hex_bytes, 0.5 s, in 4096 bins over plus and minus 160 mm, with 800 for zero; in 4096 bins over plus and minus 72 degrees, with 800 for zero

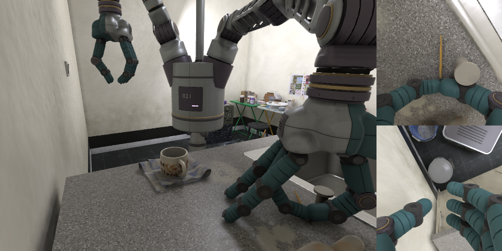R -301 35 855, 0 100 -1, 100 0 2, 28, tips 0 -29 232, 37 27 234, 0 27 234, -37 27 234. L 231 281 324, -4 100 0, 97 4 -23, 0, tips 0 13 207, 37 -145 222, 0 -8 210, -37 -145 222. Camera 288, 0 28 96, 100 0 0

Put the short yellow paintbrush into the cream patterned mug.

7F680C801800800800DC98008008008008008008008008008008008007BE7C06687F87DC7F7FFF800800800800800800800800800800800800
